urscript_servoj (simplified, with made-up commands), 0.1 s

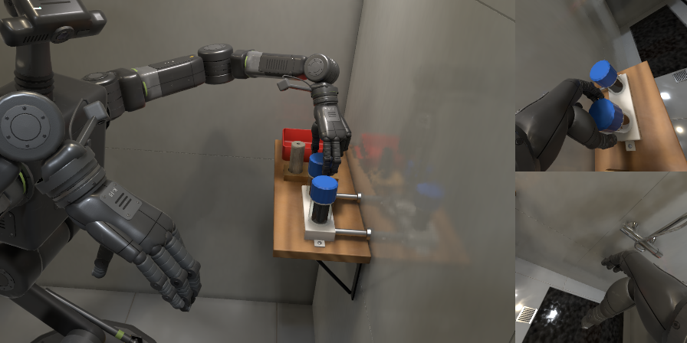R joints 129 77 -76 119 -87 98 -138, 401 -339 275, 0 0 -100, 100 0 0, 96, tips 15 -12 123, 21 106 124, 4 106 125, -13 107 122, -28 104 102. L joints 107 52 -88 74 117 -72 -43, 586 278 127, -1 0 -100, -46 89 1, 69, tips 15 -4 124, 23 -88 125, 7 -89 126, -10 -40 66, -22 -39 59. Torso joints 192. Base. Camera 592 -729 688, -14 85 -52, 98 19 6
right: servoj([2.2599, 1.3442, -1.3298, 2.0689, -1.5257, 1.7033, -2.4157])
right: rq_move(0)
right: set_thumb([0.015, -0.012, 0.123])
right: set_index([0.021, 0.106, 0.124])
right: set_middle([0.004, 0.106, 0.125])
right: set_ring([-0.013, 0.107, 0.122])
right: set_little([-0.028, 0.104, 0.102])
left: servoj([1.8589, 0.9104, -1.5397, 1.2855, 2.0437, -1.2502, -0.7520])
left: rq_move(71)
left: set_thumb([0.015, -0.004, 0.124])
left: set_index([0.023, -0.088, 0.125])
left: set_middle([0.007, -0.089, 0.126])
left: set_ring([-0.010, -0.040, 0.066])
left: set_little([-0.022, -0.039, 0.059])
set_torso([0.192])
set_base([0.000, 0.000, 0.0000])

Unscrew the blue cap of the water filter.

right: servoj([2.2614, 1.3452, -1.3288, 2.0708, -1.5243, 1.7047, -2.4148])
left: servoj([1.8288, 0.8545, -1.4965, 1.1720, 2.1084, -1.3787, -0.9925])
left: rq_move(108)
left: set_thumb([0.015, -0.014, 0.124])
left: set_index([0.023, -0.079, 0.125])
left: set_middle([0.007, -0.080, 0.126])
left: set_little([-0.021, -0.039, 0.060])
set_base([0.000, 0.000, 0.0002])
